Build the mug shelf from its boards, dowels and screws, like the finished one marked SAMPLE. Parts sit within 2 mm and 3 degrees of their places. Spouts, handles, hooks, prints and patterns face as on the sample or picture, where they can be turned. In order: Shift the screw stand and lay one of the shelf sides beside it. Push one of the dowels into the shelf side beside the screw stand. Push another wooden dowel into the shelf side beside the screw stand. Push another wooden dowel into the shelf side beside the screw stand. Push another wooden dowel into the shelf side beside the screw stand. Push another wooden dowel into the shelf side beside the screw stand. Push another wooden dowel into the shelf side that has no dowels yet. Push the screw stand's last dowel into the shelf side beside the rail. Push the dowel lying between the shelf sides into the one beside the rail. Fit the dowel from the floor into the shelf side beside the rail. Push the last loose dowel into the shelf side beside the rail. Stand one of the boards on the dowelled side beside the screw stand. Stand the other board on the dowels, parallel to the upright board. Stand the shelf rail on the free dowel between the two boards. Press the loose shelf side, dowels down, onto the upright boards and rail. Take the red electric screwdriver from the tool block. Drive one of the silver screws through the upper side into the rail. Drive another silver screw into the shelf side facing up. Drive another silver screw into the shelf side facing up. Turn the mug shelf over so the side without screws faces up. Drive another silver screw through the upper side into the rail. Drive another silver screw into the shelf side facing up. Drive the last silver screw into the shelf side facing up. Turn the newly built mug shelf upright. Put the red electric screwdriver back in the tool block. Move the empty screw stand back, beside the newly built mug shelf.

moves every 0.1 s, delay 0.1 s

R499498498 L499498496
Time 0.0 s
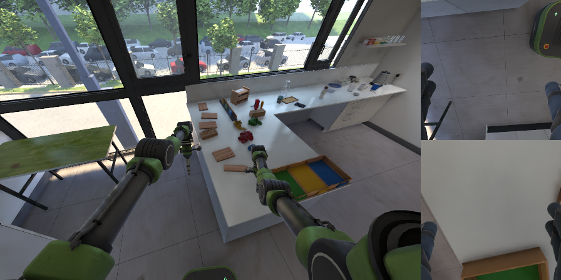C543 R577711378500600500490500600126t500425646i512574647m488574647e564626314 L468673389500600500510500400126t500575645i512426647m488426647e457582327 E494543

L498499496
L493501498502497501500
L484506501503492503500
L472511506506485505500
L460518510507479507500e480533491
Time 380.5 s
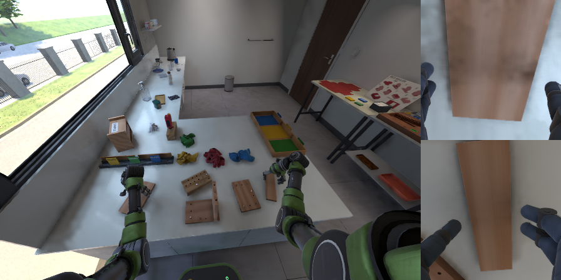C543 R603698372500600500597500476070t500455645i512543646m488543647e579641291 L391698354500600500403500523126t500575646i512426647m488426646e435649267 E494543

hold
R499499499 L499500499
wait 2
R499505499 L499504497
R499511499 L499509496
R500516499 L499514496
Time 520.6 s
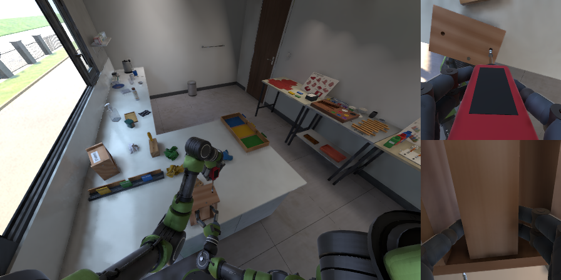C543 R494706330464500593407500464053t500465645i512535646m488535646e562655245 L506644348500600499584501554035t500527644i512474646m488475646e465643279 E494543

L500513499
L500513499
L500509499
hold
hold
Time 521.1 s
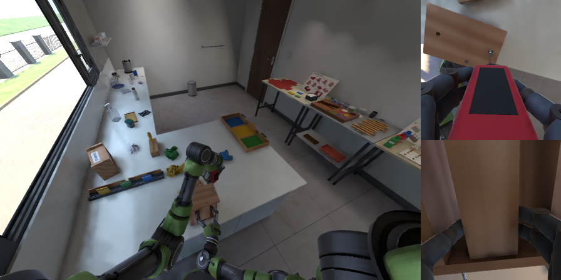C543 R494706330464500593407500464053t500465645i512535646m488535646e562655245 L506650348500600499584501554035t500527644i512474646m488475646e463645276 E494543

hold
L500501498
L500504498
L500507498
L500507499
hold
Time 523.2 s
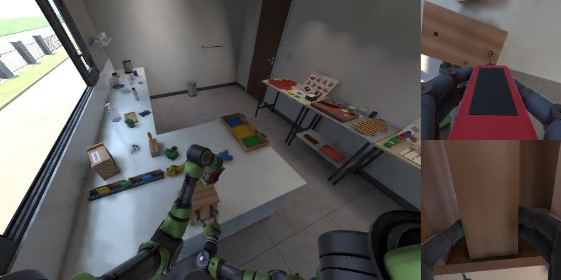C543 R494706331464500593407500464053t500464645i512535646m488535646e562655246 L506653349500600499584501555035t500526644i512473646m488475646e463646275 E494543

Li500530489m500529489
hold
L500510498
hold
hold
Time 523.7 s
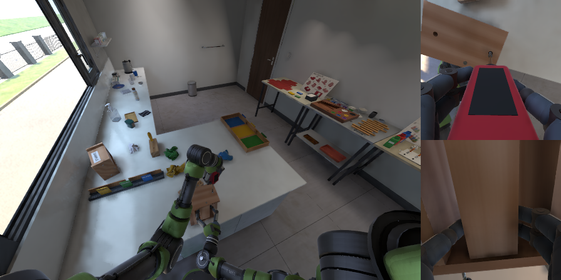C543 R494706331464500593407500464053t500464645i512535646m488535646e562655246 L506653349499600499584501555035t500526644i512473646m488475646e463646275 E494543

hold
L500509498
L500509498
L500509498
L499510498
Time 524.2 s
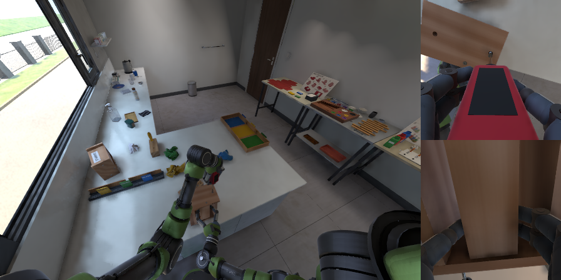C543 R494706331464500593407500464053t500464645i512535646m488535646e562655246 L506654349499600499583501555035t500526644i512473646m488475646e463646274 E494543

hold
hold
L500509498
L500509499
L500509499
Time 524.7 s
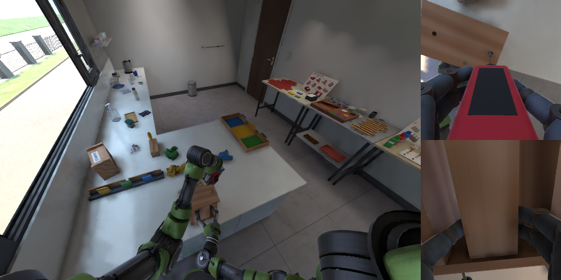C543 R494706331464500593407500464053t500464645i512535646m488535646e562655246 L506654349500600499583501555035t500526644i512473646m488475646e462646274 E494543

L500510498
hold
hold
L500509498
L500509498
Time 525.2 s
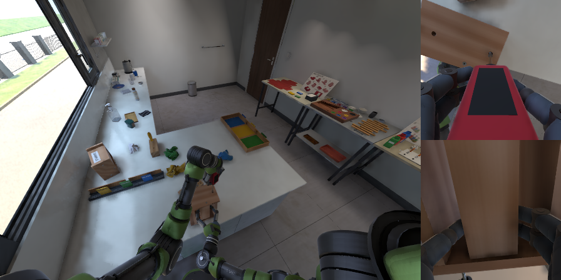C543 R494706331464500593407500464053t500464645i512535646m488535646e562655246 L506655349500600499583501556035t500526644i512473646m488475646e462646274 E494543

L500509498
L500509498
L500509498
L500510498
hold
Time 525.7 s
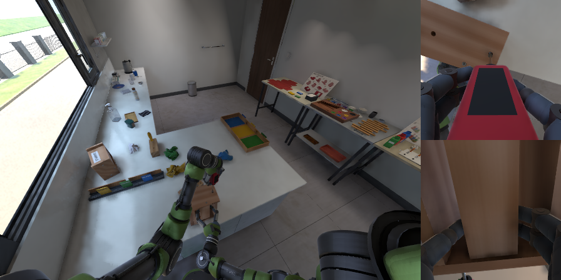C543 R494706331464500593407500464053t500464645i512535646m488535646e562655246 L506656349499600499583501556035t500526644i512473646m488475646e462646274 E494543

hold
L500509498
L500509498
L500509498
L499509498
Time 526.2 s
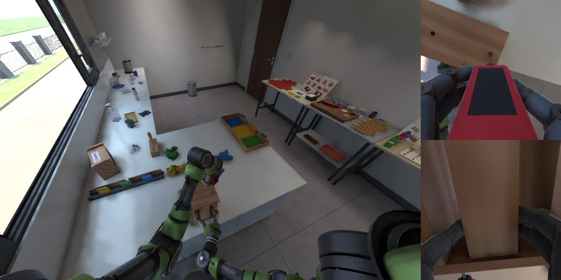C543 R494706331464500593407500464053t500464645i512535646m488535646e562655246 L506656349499600499583501556035t500526644i512473646m488475646e462647273 E494543

L499509498
L500509498
L500509498
L500509498
L500509498
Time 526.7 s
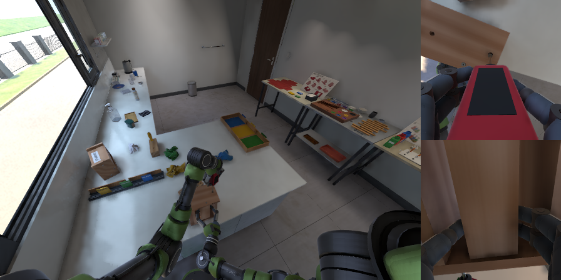C543 R494706331464500593407500464053t500464645i512535646m488535646e562655246 L506657349500600499583501556035t500526644i512473646m488475646e462647273 E494543

L500510498
hold
hold
L500510498
hold
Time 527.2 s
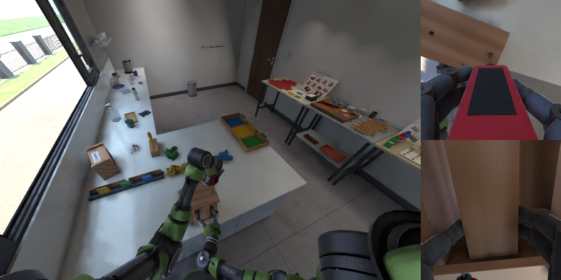C543 R494706331464500593407500464053t500464645i512535646m488535646e562655246 L506657349500600499583501556035t500526644i512473646m488475646e462647273 E494543

L499510498
hold
L499510498
L500510498
hold
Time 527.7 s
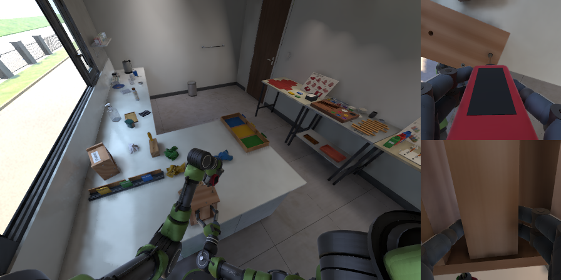C543 R494706331464500593407500464053t500464645i512535646m488535646e562655246 L506658349500600499582501557035t500526644i512473646m488475646e461647272 E494543

L500510498
hold
L500510498
hold
L500510498
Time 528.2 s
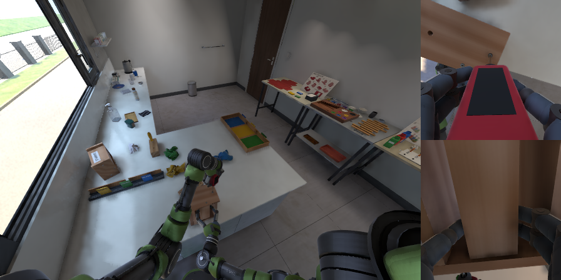C543 R494706331464500593407500464053t500464645i512535646m488535646e562655246 L506659349500600499582501557035t500526644i512473646m488475646e461647272 E494543

hold
L499510498
hold
L499510498
hold
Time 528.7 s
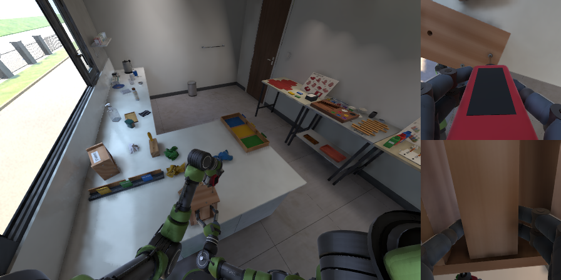C543 R494706331464500593407500464053t500464645i512535646m488535646e562655246 L506659349500600499582501557035t500526644i512473646m488475646e461647272 E494543

L500509498
hold
hold
L500508498500504500500
L500505498500499500500
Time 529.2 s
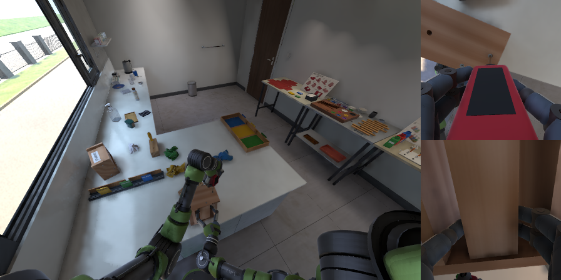C543 R494706331464500593407500464053t500464645i512535646m488535646e562655246 L506660349500600499582501558035t500526644i512473646m488475646e461647272 E494543

L500503498500494500500
L500501498500491500500
L500499498500491500500
L500497498501494500500
L500494498
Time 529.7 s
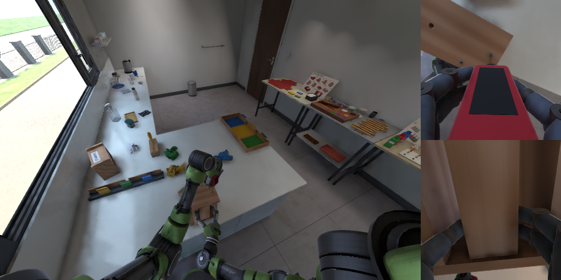C543 R494706331464500593407500464053t500464645i512535646m488535646e562655245 L506659348500600499575501567035t500527644i512474646m488475646e462648270 E494543

L500491498
R500499499 L500488498
L500490498
hold
L499497499
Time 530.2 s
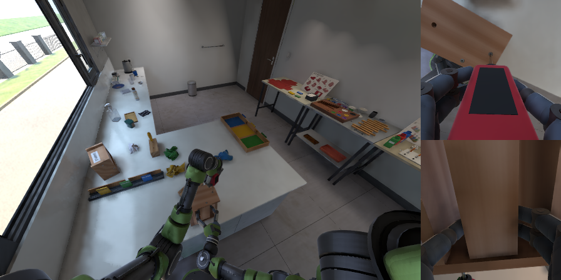C543 R494706330463500593407500463053t500464645i512534646m488534646e562655245 L506656348500600500574500568035t500527644i512474646m488475646e462647271 E494543

hold
hold
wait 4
L492498502500499500500
L482497505
L467495512500497500500
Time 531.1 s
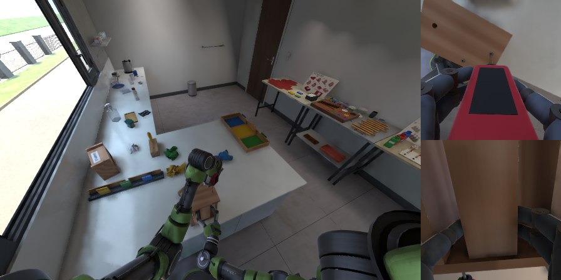C543 R494706330463500593407500463053t500464645i512534645m488534646e562655245 L506656348500600500574500568035t500527644i512474646m488475646e462647271 E494543

L455493517500496500500
L445492521500495500500
L440491523500495500500
L438491524500495500500
L437490525500495501500
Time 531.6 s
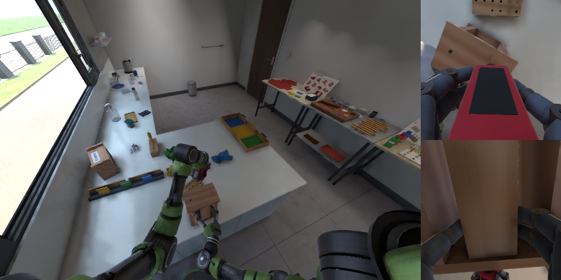C543 R494706330463500593407500463053t500464645i512534645m488534646e562655245 L488654356500600499570500572035t500527644i512474646m488475646e456647275 E494543

L437490525500495501500i500529489m500530488
Rt500539487m500469489 L437492524500495501500
L438499524500495500500
L441510523500495500500
L451527519500495500500
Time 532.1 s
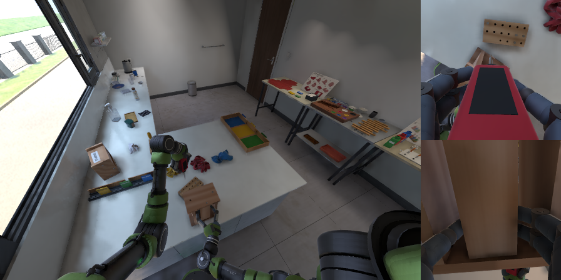C543 R494706330463500593407500463053t500464645i512534645m488534645e562655245 L462651367500600499565501576035t500527644i512474646m488475646e448643282 E494543

L464544513
L479557506
L490564501
L497566499
L500567498
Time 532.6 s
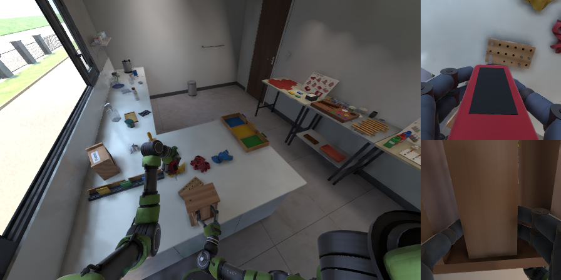C543 R494706330463500593407500463053t500464645i512534645m488534645e563655245 L448669373500600498561501579035t500527644i512474646m488475646e443645279 E494543

L501563498
L501557497
L501544498
L501532498
L501518499
